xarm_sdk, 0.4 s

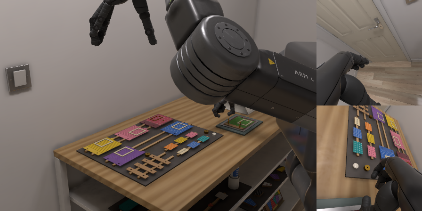R 158 -631 69, -1 2 -100, 88 47 0, 24, tips 16 20 107, 16 74 108, 6 43 74, -10 40 66, -22 39 59. L 466 82 531, 0 0 -100, -100 0 0, 96, tips 15 12 123, 21 -106 124, 4 -106 125, -13 -107 122, -28 -104 102. Base. Camera 331 787 646, 8 -93 -35, -100 -9 0
right.set_servo_cartesian([158.3, -630.7, 69.5, -179.9, -1.5, 117.9])
right.set_gripper_position(214)
right.move_thumb(16.3, 19.5, 106.7)
right.move_index(16.3, 74.2, 108.0)
right.move_middle(6.2, 43.3, 73.7)
right.move_ring(-9.8, 40.1, 65.8)
right.move_little(-21.7, 38.6, 59.5)
left.set_servo_cartesian([465.8, 82.0, 531.0, 179.9, 0.0, -90.0])
left.set_gripper_position(850)
left.move_thumb(15.1, 12.0, 123.1)
left.move_index(21.1, -105.7, 124.2)
left.move_middle(4.0, -106.2, 125.3)
left.move_ring(-12.5, -106.9, 121.5)
left.move_little(-28.1, -104.4, 102.2)
base.move(0.0, 0.0, 0.0)

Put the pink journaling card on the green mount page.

right.set_servo_cartesian([196.7, -609.4, 72.1, -180.0, -1.3, 100.4])
right.set_gripper_position(212)
right.move_thumb(16.2, 19.4, 106.7)
right.move_index(16.1, 74.3, 107.9)
right.move_middle(6.2, 43.6, 73.3)
right.move_ring(-9.9, 40.1, 65.7)
right.move_little(-21.4, 38.6, 59.5)
left.set_servo_cartesian([465.8, 81.8, 531.0, 179.9, -0.1, -90.0])
base.move(0.1, 0.0, 0.0)
